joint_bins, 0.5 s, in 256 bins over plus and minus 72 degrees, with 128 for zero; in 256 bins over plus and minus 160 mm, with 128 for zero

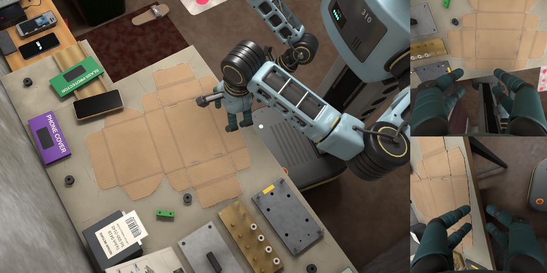R joints 99 7 -119 128 54 -81 -49, 346 -6 66, 51 -2 -86, -86 3 -51, 26, tips 19 -21 131, 19 21 131, -19 21 131, -19 -21 131. L joints 105 31 -91 89 -77 97 -32, 495 115 259, 0 0 -100, 0 -100 0, 50, tips 19 33 131, 19 -33 130, -19 -33 130, -19 33 131. Torso joints 702. Base. Camera 745 471 1114, -18 -35 -92, -93 35 5

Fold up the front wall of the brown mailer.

127 124 126 126 127 128 130 59 128 128 128 128 128 128 128 128 128 128 128 128 127 128 128 128 128 127 128 115 128 128 128 128 128 128 128 128 128 128 128 128 131 128 128 128
